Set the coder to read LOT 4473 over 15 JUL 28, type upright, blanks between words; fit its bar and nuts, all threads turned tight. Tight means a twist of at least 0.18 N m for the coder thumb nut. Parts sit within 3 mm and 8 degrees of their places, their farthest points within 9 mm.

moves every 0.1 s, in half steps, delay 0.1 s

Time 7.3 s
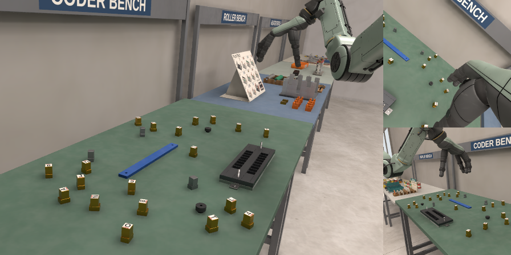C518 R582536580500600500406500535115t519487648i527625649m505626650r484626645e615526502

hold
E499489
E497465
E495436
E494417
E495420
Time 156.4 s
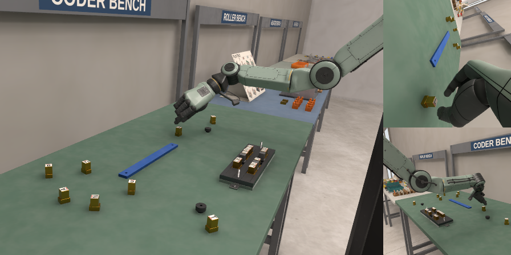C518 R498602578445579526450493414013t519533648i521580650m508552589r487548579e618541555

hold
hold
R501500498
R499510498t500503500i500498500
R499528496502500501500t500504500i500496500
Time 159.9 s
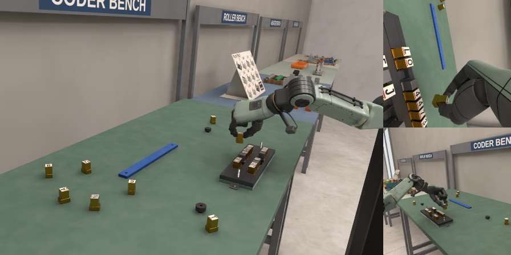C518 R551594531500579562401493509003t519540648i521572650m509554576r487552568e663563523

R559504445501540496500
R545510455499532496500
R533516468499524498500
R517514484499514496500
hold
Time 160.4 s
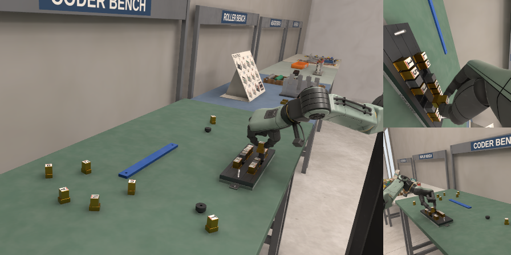C518 R565597518518579559408492538003t519540648i521572650m509554576r487552568e659562518

R500500500
hold
R500500500
R500512500499502502500
R501524498497502503500
R501528498497500503500
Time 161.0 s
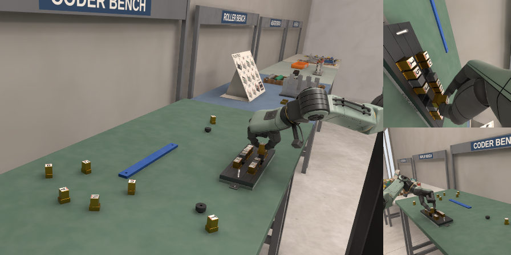C518 R565598518520579559408493540003t519540648i521572650m509554576r487552568e658562517

R500524500
R502522501
R500520500t502511497i502489496
R500516500t501504499i501496499
R500514500t500501500i500499500
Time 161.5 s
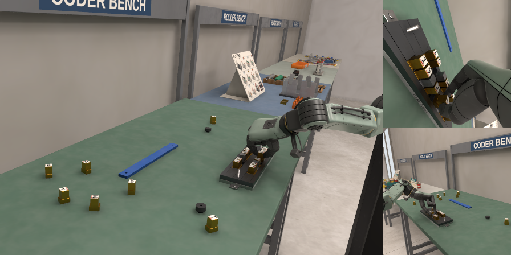C518 R565605518518580558409492540003t519540648i521572650m509554576r487552568e659562518

R500508500t500501500i500499500
hold
hold
Rt500500499i500500499
R500500500t500496499i499504499
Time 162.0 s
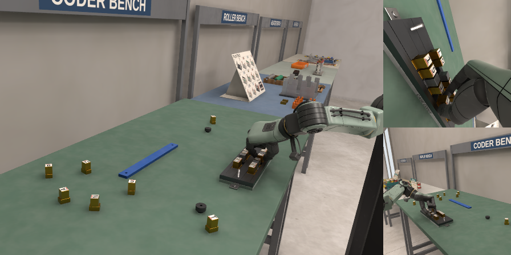C518 R565607518518580558409492540005t519539648i521573650m509554576r487552568e659562518

R500498500t500495499i499505499
R500496500t500496500
R500488500t500498501i499502501m500499506r500498505
R502478501i500501501m500499507r500499506
R505460506498498501500t501499501i500501501m499501508r500499506
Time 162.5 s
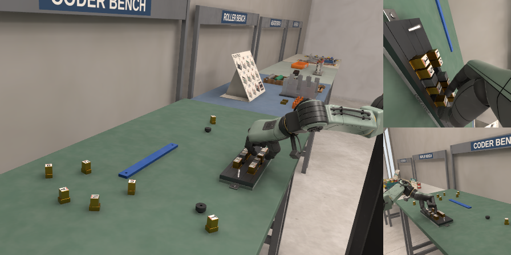C518 R565605518518580557409492540013t519534648i520579650m509553579r487550571e659562518

R509444513495496503500m499500507r500499506
R520452531489488503500m500500506r500498505
R532470547482480505500t500499500m500499504r500499504
R539482556477476508500r500499502
R542488555475476507500m500500502
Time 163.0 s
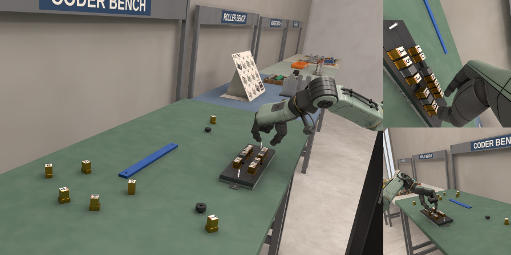C518 R570594526509586549405493530014t520533648i521580650m508552588r487549579e669564524

R542494553477476506500
R538496547478476504500
R534498540480480502500
R531498535483482501500
R530498532483482501500
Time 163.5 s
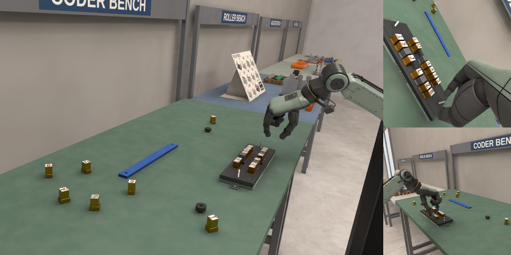C518 R580593538497595530401494509014t520532648i521580650m508552590r487548579e693563529

R530498532483484501500
R530500530484484499500
R531500528484484499500
R529498528484484499500
R529498528482482497500
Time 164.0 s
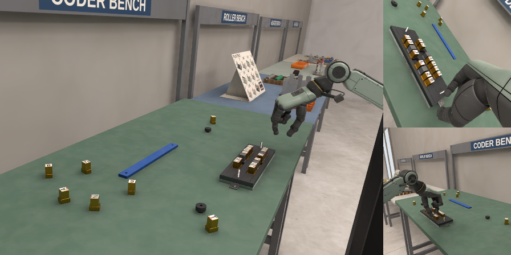C518 R589593545493599513400494494014t520532648i521580650m508552590r487548579e701561521

R532500526482482497500
R534500527482482497500
R534498527481480494500
R535498528479478494500
R543500530476476490500
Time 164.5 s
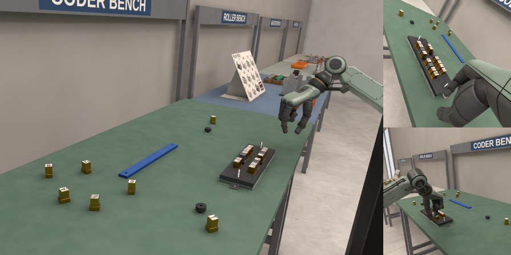C518 R598592552495600494403494477014t520532648i521580650m508552590r487548579e693562515

R549500532474472488500
R548498529475472486500
R539498522479478487500
R524500511488488492500
hold
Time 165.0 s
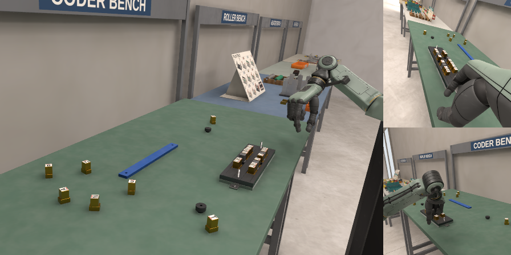C518 R610592559506596473410494457015t520532648i521580650m508552590r487548579e680564523

R501500498499498496500
hold
hold
hold
R500490500e501490498
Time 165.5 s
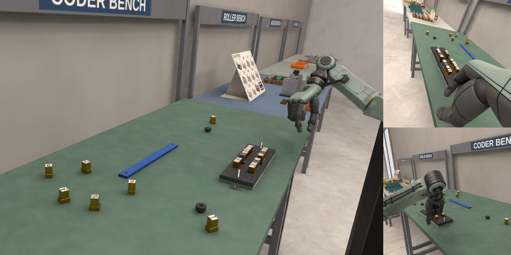C518 R610592558508596473410495456015t520532648i521580650m508552590r487548579e679564525

R501474498e501474498
R500458500e500462500
R500452500e499458502
R500450500e499458502
R500458500e500460500
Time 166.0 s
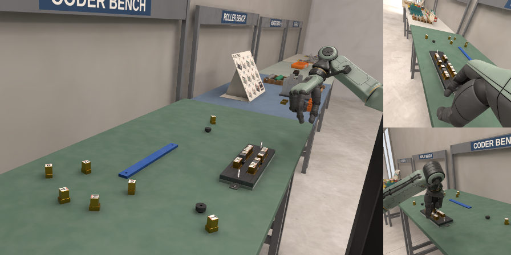C518 R611582558508596473410495456015t520532648i521580650m508552590r487548579e678557525

R500470500e503460497
Re503474497
hold
hold
hold
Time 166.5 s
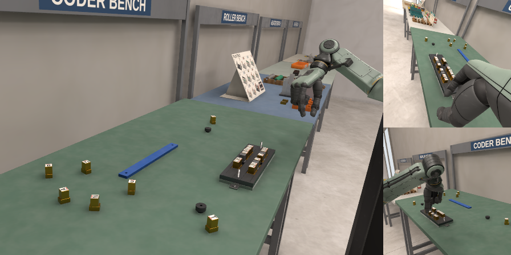C518 R611577558509596473410495456015t520532648i521580650m508552590r487548579e679549525

hold
hold
B503500501
B507500504
B513500507
B519500510
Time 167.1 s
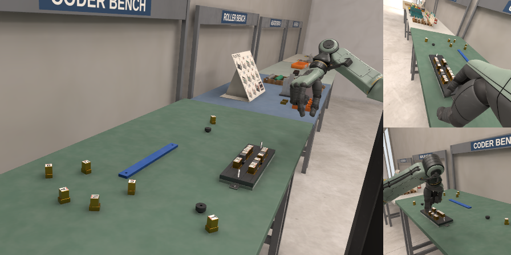C518 R609577557508596473411495455015t520532648i521580650m508552590r487548579e678549524

R497500497 B524500512
B528500515
B533501517
B538501519
B542501520
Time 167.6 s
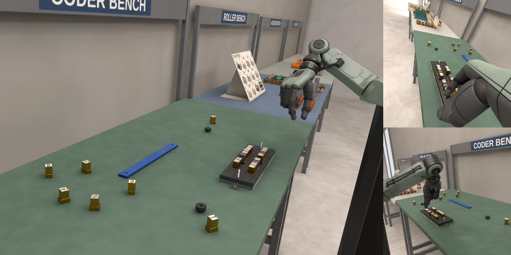C518 R596577542510596473413495450015t520532648i521580650m508552590r487548579e668549514

B546501522
B550501525
B553501526
B556501528
B558502530
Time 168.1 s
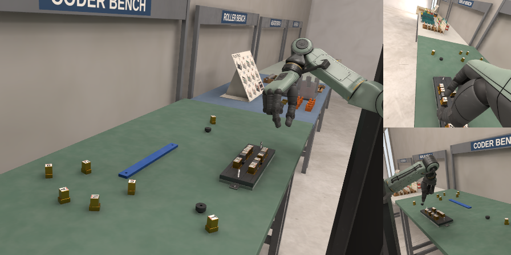C518 R576577515513596474418495443015t520532648i521580650m508552590r487548579e650549495

B561502531
B563502530
B563502531
B564502532
B565502532
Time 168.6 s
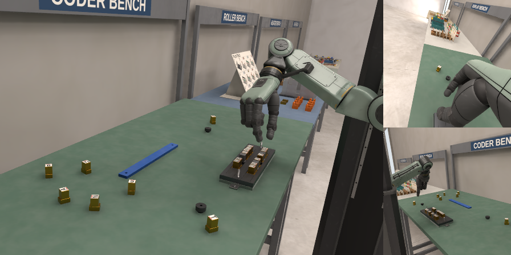C518 R554577477516596476426495433015t520532648i521580650m508552590r487548579e631549467

B565502532
B564502532
B563502531
B562502531
B560502529
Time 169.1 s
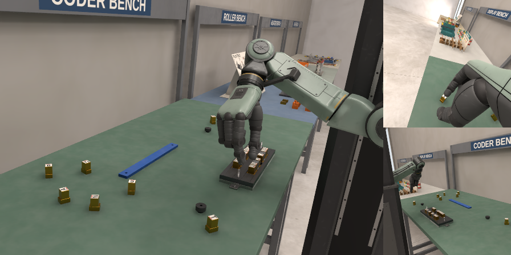C518 R535577432519596479436496423015t520532648i521580650m508552590r487548579e611549430

B557502528
B555502527
B552502525
B549501523
B545501521
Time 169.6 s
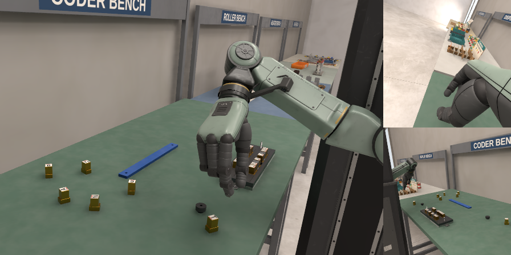C518 R525577396521596481444496417015t520532648i521580650m508552590r487548579e601549402

B541501520
B536501518
B532501515
B527501513
B522501510
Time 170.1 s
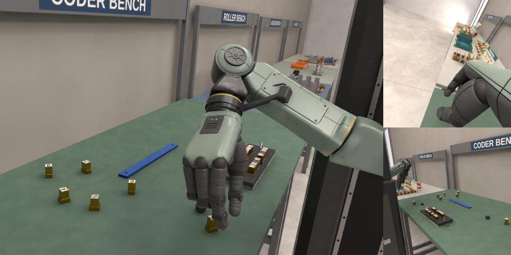C518 R521577374522596482450496414015t520532648i521580650m508552590r487548579e597549386

B517501508
B512501506
B506501503
B501500500
B500500495
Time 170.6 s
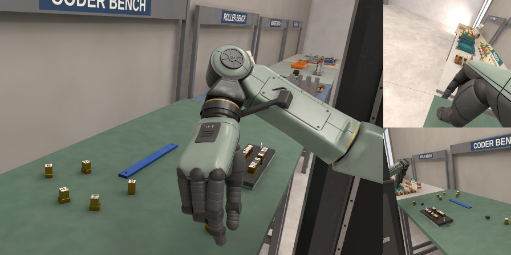C518 R520577366523596483451496413015t520532648i521580650m508552590r487548579e595549377

B500500486
B500500475
B500500466
B500500458
R500500503 B500500451
